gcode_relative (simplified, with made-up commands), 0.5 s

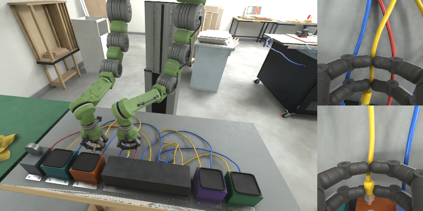R 583 -57 34, 0 0 -100, -27 96 0, 0, tips 18 -8 130, 18 6 131, -18 11 129, -18 -14 130. L 509 89 36, -5 -2 -100, -47 88 1, 0, tips 18 9 132, 18 -6 132, -18 -7 131, -18 9 131. Base. Camera 882 398 662, -73 -31 -61, -41 91 3

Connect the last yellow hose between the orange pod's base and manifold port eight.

T1 G91 G1 X12.7 Y3.8 Z-0.2 A-0.1 B-0.4 C0.5 S0.0
T2 G91 G1 X13.4 Y5.5 Z0.4
